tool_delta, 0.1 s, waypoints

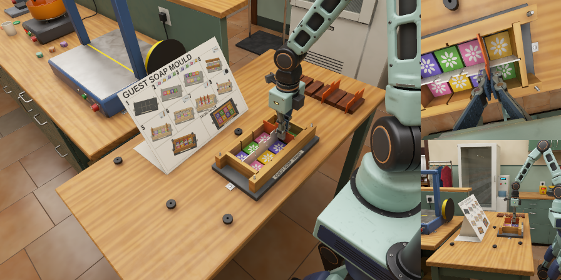R 165 703 718, 0 100 0, 72 0 69, 1. Base. Camera 774, -7 70 71, 100 10 0

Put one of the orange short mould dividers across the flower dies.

R500501511500500500499 B500500500
